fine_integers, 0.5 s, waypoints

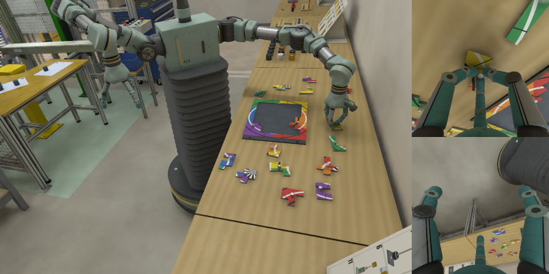R 361 -376 1081, 0 0 -100, 0 100 0, 142, tips 0 -82 147, 71 41 147, -71 41 147. L 607 443 846, 0 0 -100, 51 -86 0, 13, tips 0 14 147, 13 -7 147, -13 -7 147. Base. Camera 1393 -356 1578, -77 21 -60, 34 93 -11
36117,-37580,108051,0,-31393,-30,14210,0,-8181,14668,7068,4079,14675,-7070,4080,14674,60698,44268,84628,30277,8316,-11,1281,0,1420,14673,1252,-706,14671,-1271,-727,14669,0,0,0

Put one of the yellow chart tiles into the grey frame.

36091,-37651,108032,-2,-31404,-26,14210,0,-8180,14669,7068,4079,14675,-7068,4079,14675,60726,44286,84488,30277,8296,11,0,0,384,14253,-23,41,14017,-70,-34,14017,6,-5,-6
